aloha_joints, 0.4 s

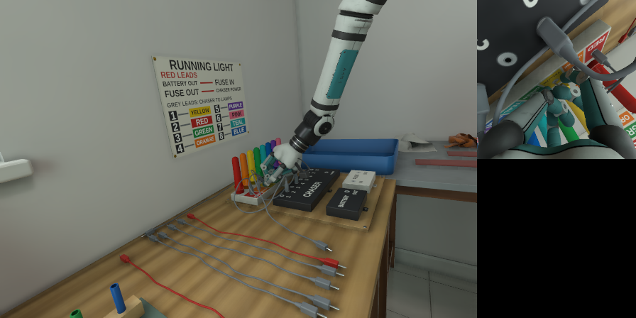R joints 24 48 106 106 29 -128, 686 -143 48, 66 23 -72, 74 0 67, 18, tips 0 29 98, 21 -6 146, 9 -8 117, -2 -9 116, -16 -4 142. Torso joints 659. Base. Camera 308 489 319, 59 -77 -24, -80 -58 -13
[0.411, 0.836, 1.845, 1.854, 0.513, -2.238, 0.11, 0.000, 0.029, 0.098, 0.021, -0.006, 0.146, 0.009, -0.008, 0.117, -0.002, -0.009, 0.116, -0.016, -0.004, 0.142, 0.659, 0.000, 0.000, 0.000]

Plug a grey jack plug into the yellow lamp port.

[0.341, 0.770, 1.821, 1.492, 0.316, -1.814, 0.12, 0.000, 0.028, 0.100, 0.019, -0.004, 0.146, 0.006, -0.009, 0.116, 0.007, -0.011, 0.105, -0.033, -0.012, 0.150, 0.659, 0.000, 0.000, 0.000]
